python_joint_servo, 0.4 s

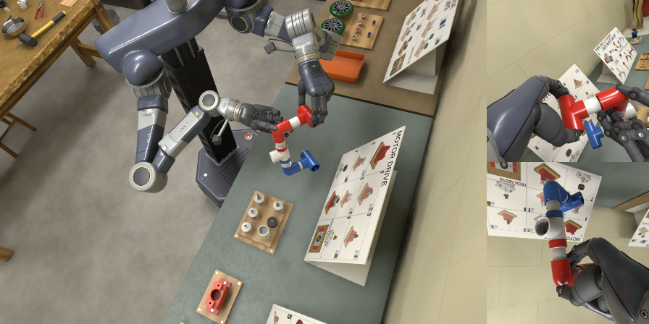R joints 42 71 -86 130 0 -65 -78, 511 -60 340, 89 4 45, 33 60 -73, 33, tips 15 23 124, 24 67 125, 6 74 125, -10 43 56, -22 42 51. L joints 21 77 -41 99 53 -87 41, 541 19 352, 19 -38 -91, -91 28 -31, 51, tips 15 -14 124, 23 -80 125, 7 -81 126, -10 -43 55, -22 -42 50. Torso joints 556. Base. Camera 886 -389 1072, -45 22 -87, 68 72 -16
right.servo_j([0.734, 1.235, -1.500, 2.267, 0.001, -1.126, -1.359])
right.gripper.move(0.033)
right.move_thumb(0.015, 0.023, 0.124)
right.move_index(0.024, 0.067, 0.125)
right.move_middle(0.006, 0.074, 0.125)
right.move_ring(-0.010, 0.043, 0.056)
right.move_little(-0.022, 0.042, 0.051)
left.servo_j([0.373, 1.339, -0.720, 1.731, 0.918, -1.521, 0.714])
left.gripper.move(0.051)
left.move_thumb(0.015, -0.014, 0.124)
left.move_index(0.023, -0.080, 0.125)
left.move_middle(0.007, -0.081, 0.126)
left.move_ring(-0.010, -0.043, 0.055)
left.move_little(-0.022, -0.042, 0.050)
torso.move(0.556)
base.move(0.000, 0.000, 0.000)

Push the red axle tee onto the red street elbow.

right.servo_j([0.734, 1.235, -1.500, 2.267, 0.000, -1.126, -1.359])
right.gripper.move(0.018)
right.move_thumb(0.016, 0.053, 0.114)
right.move_index(0.023, 0.054, 0.122)
right.move_middle(0.005, 0.057, 0.120)
right.move_ring(-0.011, 0.042, 0.056)
right.move_little(-0.021, 0.041, 0.051)
left.servo_j([0.348, 1.346, -0.729, 1.737, 0.900, -1.528, 0.745])
left.gripper.move(0.036)
left.move_thumb(0.016, -0.044, 0.118)
left.move_index(0.022, -0.063, 0.123)
left.move_middle(0.006, -0.058, 0.120)
